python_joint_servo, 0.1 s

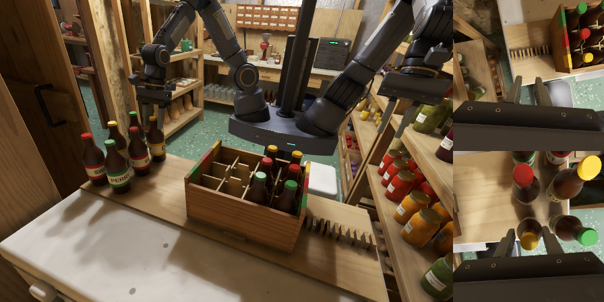R joints 51 15 26 109 -28 38 -10, 422 -410 165, 26 0 -96, -1 -100 0, 48. L joints -13 -2 -13 110 -17 53 -12, 422 268 296, 33 -9 -94, -27 -96 0, 23. Torso joints 581. Base. Camera 979 64 500, -80 -28 -53, -36 93 5
right.servo_j([0.885, 0.254, 0.460, 1.896, -0.484, 0.668, -0.168])
right.gripper.move(0.048)
left.servo_j([-0.219, -0.028, -0.235, 1.917, -0.298, 0.925, -0.207])
left.gripper.move(0.023)
torso.move(0.581)
base.move(0.000, 0.000, 0.000)

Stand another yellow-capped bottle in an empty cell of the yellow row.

right.servo_j([0.886, 0.254, 0.460, 1.894, -0.482, 0.671, -0.171])
right.gripper.move(0.009)
left.servo_j([-0.219, -0.027, -0.235, 1.916, -0.297, 0.925, -0.208])
